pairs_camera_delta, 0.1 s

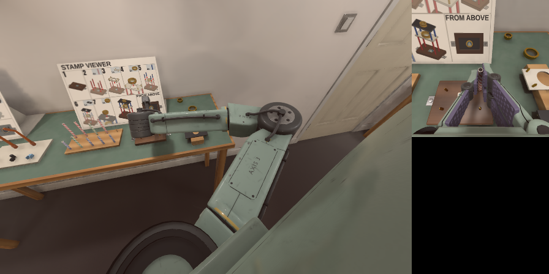R -226 -87 651, -17 -21 96, 98 -16 14, 6. Base. Camera 514, 0 -68 -74

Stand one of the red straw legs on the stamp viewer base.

position x=+0 y=+7 z=+8 rotation rx=+0.0 ry=+0.0 rz=+0.0 grip=-6 | base forward=+0 left=+0 turn_left=+0.0
